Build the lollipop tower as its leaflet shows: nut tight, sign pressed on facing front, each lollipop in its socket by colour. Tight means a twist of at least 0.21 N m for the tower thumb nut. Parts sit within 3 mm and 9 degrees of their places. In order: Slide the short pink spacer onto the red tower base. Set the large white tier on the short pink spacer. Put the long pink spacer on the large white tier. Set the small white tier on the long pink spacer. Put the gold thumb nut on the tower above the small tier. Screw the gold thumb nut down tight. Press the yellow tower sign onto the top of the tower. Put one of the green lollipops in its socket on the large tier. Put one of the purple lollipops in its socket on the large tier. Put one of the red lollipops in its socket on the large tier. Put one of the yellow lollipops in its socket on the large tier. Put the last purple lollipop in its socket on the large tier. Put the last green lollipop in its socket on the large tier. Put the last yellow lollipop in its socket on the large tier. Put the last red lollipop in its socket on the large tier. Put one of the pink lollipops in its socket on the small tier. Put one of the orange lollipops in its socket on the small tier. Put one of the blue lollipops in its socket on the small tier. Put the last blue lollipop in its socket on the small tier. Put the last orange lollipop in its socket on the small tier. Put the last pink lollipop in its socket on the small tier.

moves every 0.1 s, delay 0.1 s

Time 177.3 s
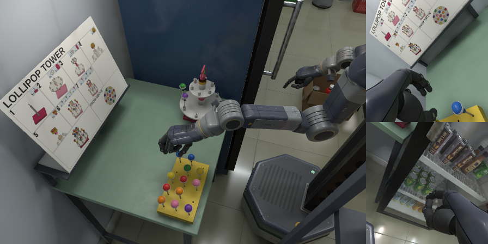C551 R636715468500600500413500549000t533578595i529610622m506540564r490537559l478538555e724626434 L490684356473593476596526495033t515478624i524429625m506429626r490460566l478461559e603660373

L492513454499473500500e478493515
L494512469499478500500
L496508484499486500500
L499503494
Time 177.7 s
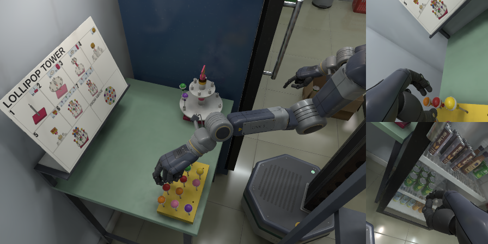C551 R636715468500600500413500549000t533578595i529610622m506540564r490537559l478538555e724626434 L487690338484593468592526530033t515478624i524429625m506429626r490460566l478461559e595657378

L501500500500499500500
hold
hold
hold
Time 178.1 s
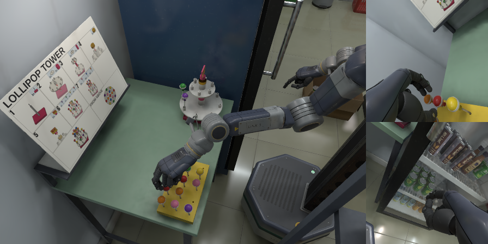C551 R636715468500600500413500549000t533578595i529610622m506540564r490537559l478538555e724626434 L487690337485593467591526532033t515478624i524429625m506429626r490460566l478461559e595657378

L498510500t500496500i500504500m500505500
L495519499t500490500i500510500
L496515499t500495500i500505500m500506500
L499507499t500496500i499505500m500506500
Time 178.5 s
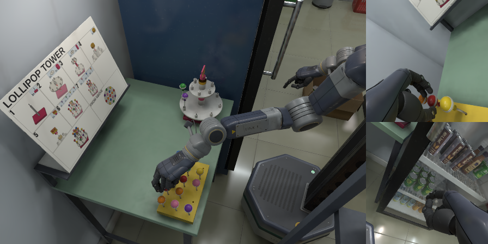C551 R636715468500600500413500549000t533578595i529610622m506540564r490537559l478538555e724626434 L486696337485593467591526532021t515471624i524436625m506434626r490460566l478461559e594657378

L500502499500500500500t501500500i499501500m500501500
L501501500t501494498i499503499m500502498r500500499l501500499
Lt501489497i499505499m500504498r500500497l501500497
Lm500504498
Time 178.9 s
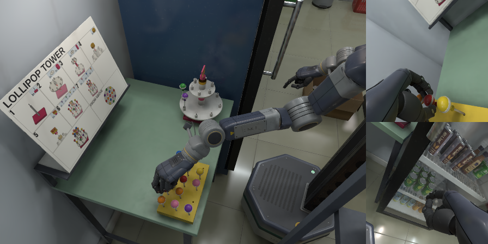C551 R636715468500600500413500549000t533578595i529610622m506540564r490537559l478538555e724626434 L485697337485593467591526532018t515469624i523437625m506436625r490460564l479461558e593657378

Li499506499m500505499r500500497l501500497
Lt500491498r500500497
L501495500l500500498
L501490500r500500497l500500498
